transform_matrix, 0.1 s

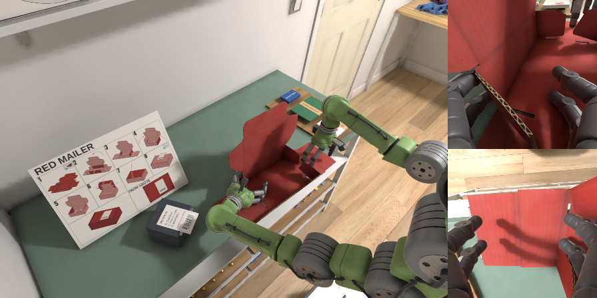R 490 -179 845, 0 0 -100, 4 100 0, 101, tips 18 -58 147, 18 60 146, -18 58 146, -18 -58 146. L 574 90 834, 31 -89 -33, -95 -29 -10, 72, tips 19 44 147, 18 -44 147, -18 -44 146, -18 44 147. Base. Camera 149 587 1703, 52 -44 -73, -64 -76 0
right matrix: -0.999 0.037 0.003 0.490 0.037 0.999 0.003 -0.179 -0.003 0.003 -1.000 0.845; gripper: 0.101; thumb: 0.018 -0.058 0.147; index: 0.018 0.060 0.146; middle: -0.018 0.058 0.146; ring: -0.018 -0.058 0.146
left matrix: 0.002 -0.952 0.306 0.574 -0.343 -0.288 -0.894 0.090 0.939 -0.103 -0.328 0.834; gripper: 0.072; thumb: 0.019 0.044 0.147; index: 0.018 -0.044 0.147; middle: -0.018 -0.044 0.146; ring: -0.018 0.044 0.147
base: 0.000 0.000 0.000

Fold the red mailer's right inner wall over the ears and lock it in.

right matrix: -0.999 0.040 0.000 0.476 0.040 0.999 0.014 -0.226 0.000 0.014 -1.000 0.852; gripper: 0.100; thumb: 0.018 -0.058 0.146; index: 0.018 0.058 0.146; ring: -0.018 -0.057 0.147
left matrix: -0.024 -0.950 0.312 0.571 -0.370 -0.281 -0.885 0.090 0.929 -0.136 -0.345 0.818; gripper: 0.057; thumb: 0.018 0.044 0.147; index: 0.018 -0.038 0.147; middle: -0.018 -0.043 0.146; ring: -0.018 0.034 0.147
